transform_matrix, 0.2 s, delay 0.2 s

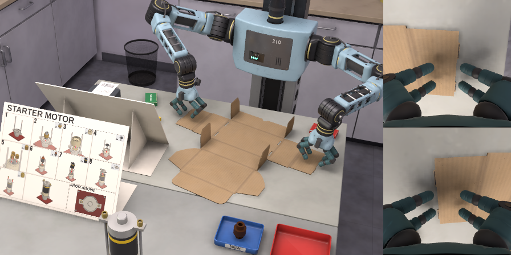R 431 -202 10, 1 10 -99, 13 99 10, 41, tips 19 -28 113, 19 28 113, -19 28 113, -19 -29 113. L 498 318 10, -2 -10 -99, 13 99 -11, 40, tips 19 28 112, 19 -28 112, -19 -28 112, -19 28 113. Base. Camera 2009 495 1124, -76 -33 -56, -42 91 3
right matrix: -0.992 0.128 0.006 0.431 0.128 0.986 0.104 -0.202 0.008 0.104 -0.995 0.010; gripper: 0.041; thumb: 0.019 -0.028 0.113; index: 0.019 0.028 0.113; middle: -0.019 0.028 0.113; ring: -0.019 -0.029 0.113
left matrix: -0.992 0.128 -0.018 0.498 0.129 0.986 -0.104 0.318 0.004 -0.105 -0.994 0.010; gripper: 0.040; thumb: 0.019 0.028 0.112; index: 0.019 -0.028 0.112; middle: -0.019 -0.028 0.112; ring: -0.019 0.028 0.113
base: 0.000 0.000 0.000

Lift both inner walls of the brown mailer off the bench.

right matrix: -0.992 0.128 0.011 0.432 0.129 0.986 0.106 -0.186 0.003 0.106 -0.994 -0.005; thumb: 0.019 -0.029 0.113; index: 0.019 0.029 0.113; middle: -0.019 0.029 0.113; ring: -0.019 -0.028 0.113
left matrix: -0.992 0.128 -0.014 0.496 0.129 0.986 -0.104 0.302 0.000 -0.105 -0.995 -0.005; thumb: 0.019 0.029 0.112; index: 0.019 -0.029 0.113; middle: -0.019 -0.029 0.113; ring: -0.019 0.029 0.112
